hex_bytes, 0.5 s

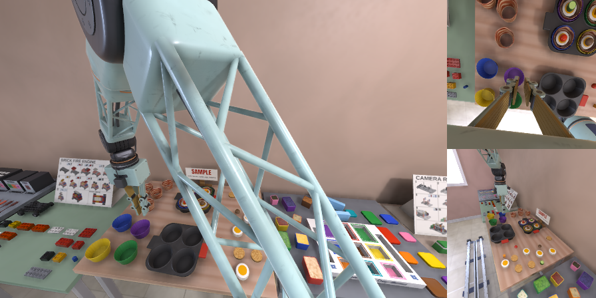R -363 533 481, 1 100 -1, 99 -2 -11, 16. Base. Camera 1528, 0 44 90, 100 0 0

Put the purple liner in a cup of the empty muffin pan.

7826BFA1B800800800E81800800800
